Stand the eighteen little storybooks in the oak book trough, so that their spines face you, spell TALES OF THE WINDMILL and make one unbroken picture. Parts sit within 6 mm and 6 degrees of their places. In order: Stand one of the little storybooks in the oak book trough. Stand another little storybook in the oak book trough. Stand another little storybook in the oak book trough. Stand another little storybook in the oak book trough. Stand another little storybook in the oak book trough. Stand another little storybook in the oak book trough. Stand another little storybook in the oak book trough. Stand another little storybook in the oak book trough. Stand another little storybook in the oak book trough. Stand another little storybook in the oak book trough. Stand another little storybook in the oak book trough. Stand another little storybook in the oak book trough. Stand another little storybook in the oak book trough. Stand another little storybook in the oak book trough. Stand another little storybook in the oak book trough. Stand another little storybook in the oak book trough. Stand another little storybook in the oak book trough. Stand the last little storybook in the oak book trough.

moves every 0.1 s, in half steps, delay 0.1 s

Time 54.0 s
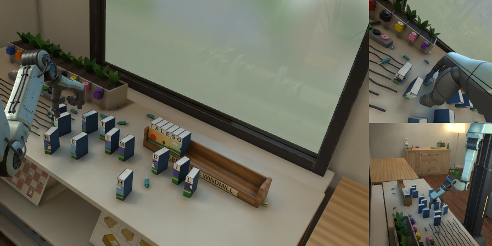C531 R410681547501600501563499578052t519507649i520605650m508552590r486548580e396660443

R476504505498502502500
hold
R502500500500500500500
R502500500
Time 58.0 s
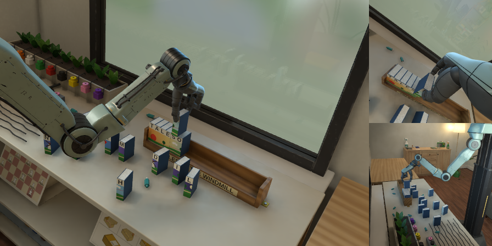C531 R524658521497600502558501582033t519520649i520592650m508554576r486552567e448643454

R549498487
R524498495
hold
hold
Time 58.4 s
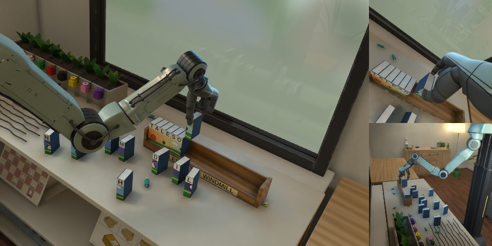C531 R531658519497600502558500581033t519520649i520592650m508554576r486552567e452640454

hold
hold
R500512500502500500500
R498530498
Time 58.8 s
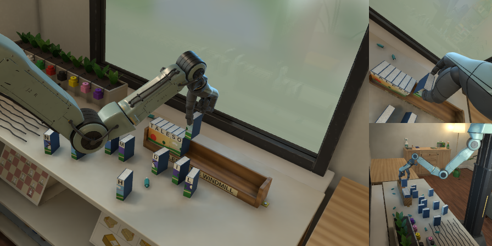C531 R531658519498600502558500581033t519520649i520592650m508554576r486552567e452640454

R498552498
R498564500502502500500
R498564502
R499558504502500498500
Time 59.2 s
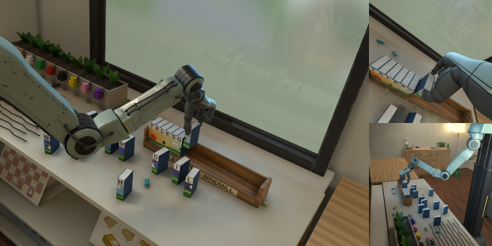C531 R531670519497600503559499581033t519520649i520592650m508554576r486552567e448643452

R499546506
R499538504
R499524504
R496514503
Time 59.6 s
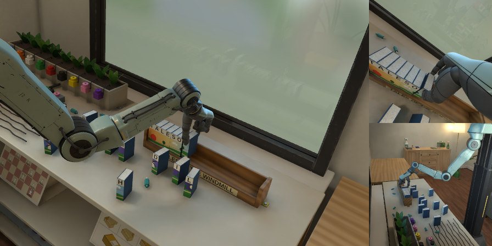C531 R530680520498600503558498581033t519520649i520592650m508554576r486552567e445646450

R498508502500500500500
R500506502498500502500
hold
hold
